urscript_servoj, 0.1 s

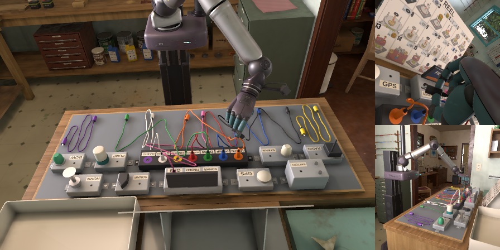R joints -27 62 16 73 89 -62 -65, 671 246 1052, 26 -29 -92, 86 -37 36, 2, tips 18 34 106, 19 57 109, 6 45 62, -10 43 56, -22 42 51. Torso joints 863. Base. Camera 1314 123 1708, -73 -4 -68, 0 100 -6
servoj([-0.4656, 1.0862, 0.2834, 1.2717, 1.5489, -1.0871, -1.1330])
rq_move(249)
set_thumb([0.018, 0.034, 0.106])
set_index([0.019, 0.057, 0.109])
set_middle([0.006, 0.045, 0.062])
set_ring([-0.010, 0.043, 0.056])
set_little([-0.022, 0.042, 0.051])
set_torso([0.863])
set_base([0.000, 0.000, 0.0000])

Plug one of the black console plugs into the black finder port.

servoj([-0.3929, 1.0341, 0.2119, 1.3734, 1.3154, -0.8522, -1.3292])
rq_move(255)
set_thumb([0.019, 0.048, 0.099])
set_index([0.022, 0.043, 0.100])
set_ring([-0.010, 0.043, 0.055])
